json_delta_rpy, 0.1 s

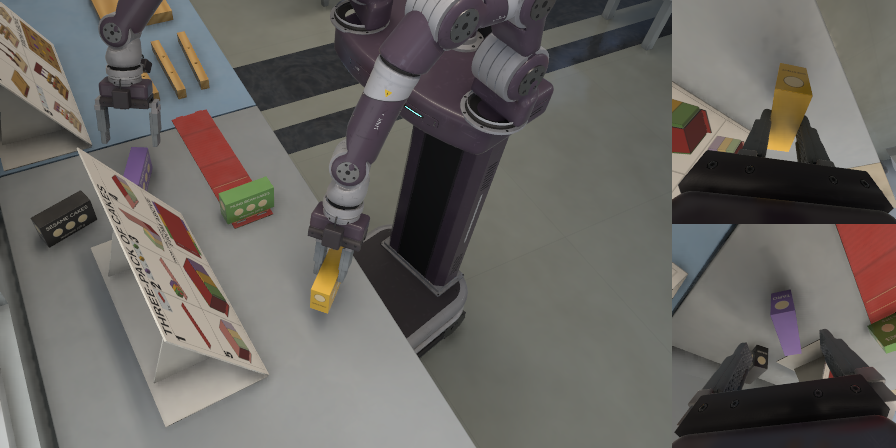R 571 -326 961, 25 27 -93, -75 67 -1, 94. L 457 187 955, 26 16 -95, -49 87 1, 36. Base. Camera 917 642 1888, -45 -44 -78, -75 66 6

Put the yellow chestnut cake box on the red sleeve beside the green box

{"left": {"position": {"x": -1.8, "y": -19.1, "z": 7.9}, "rotation": {"roll": 0.0, "pitch": 0.0, "yaw": -2.1}, "grip": 0.36}}
